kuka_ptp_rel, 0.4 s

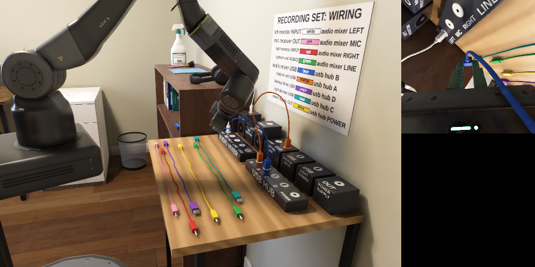R joints 24 58 77 56 65 0, 579 -92 852, 25 71 -66, -76 -27 -58, 15. Torso joints 478. Base. Camera 19 -835 1153, 52 79 -34, 84 -55 0

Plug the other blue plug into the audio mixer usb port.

PTP_REL {A1 0.96, A2 -0.46, A3 -2.62, A4 -4.00, A5 0.75, A6 -27.36}
GRIP(0.0)
